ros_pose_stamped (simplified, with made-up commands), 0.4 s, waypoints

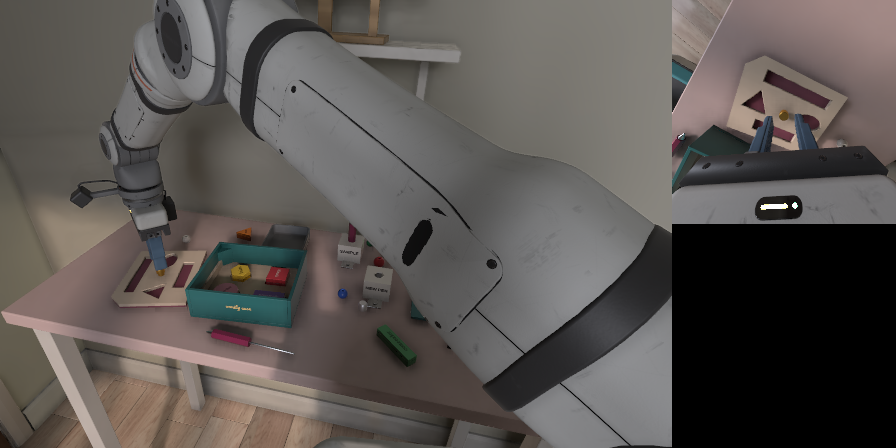R 519 536 50, 0 1 -100, 78 63 0, 30. Base. Camera -28 170 468, 86 5 -50, 8 -100 4
pose: {position: {x: 0.5193, y: 0.5356, z: 0.0496}, orientation: {x: -0.431, y: -0.903, z: -0.002, w: 0.002}}
gripper: {position: 0.0304}
base: {forward: 0.0000, left: 0.0000, turn_left: 0.000}

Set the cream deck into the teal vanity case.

pose: {position: {x: 0.5191, y: 0.5363, z: 0.0235}, orientation: {x: -0.431, y: -0.903, z: -0.002, w: 0.002}}
base: {forward: -0.0002, left: 0.0000, turn_left: 0.000}
